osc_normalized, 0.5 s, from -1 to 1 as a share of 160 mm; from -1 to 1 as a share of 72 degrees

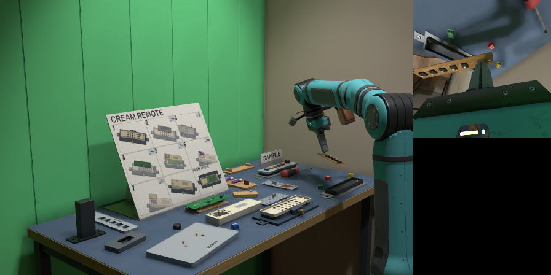R 451 -453 132, -25 -18 -95, 67 -74 -4, 3. Camera -244 1280 514, 57 -80 -18, -82 -58 -1

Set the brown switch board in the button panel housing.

[-0.487, -0.104, -0.275, -0.009, -0.008, -0.472, 1.00]
